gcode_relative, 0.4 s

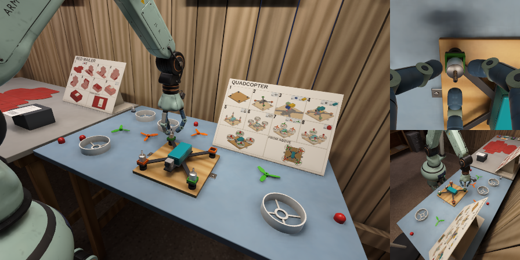R 455 -95 82, 1 -1 -100, -51 -86 1, 33, tips 0 -24 146, 21 12 146, -21 12 146. Base. Camera -109 -419 406, 83 33 -45, 40 -92 7

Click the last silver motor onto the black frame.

G91 G1 X22.1 Y39.4 Z36.3 A1.2 B-1.4 C-1.1 S34.4
